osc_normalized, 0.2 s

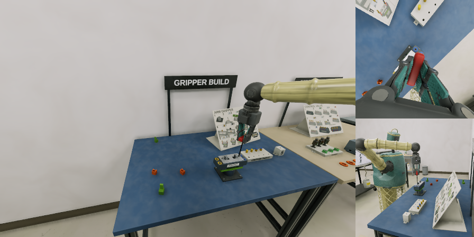R 654 -358 232, 0 0 -100, -84 -54 0, 19. Base. Camera 143 -4 559, 92 -3 -39, -3 -100 0

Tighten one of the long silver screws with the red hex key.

[-0.009, -0.002, -0.001, 0.000, 0.011, -0.651, 1.00, 0.000, 0.000, 0.000]
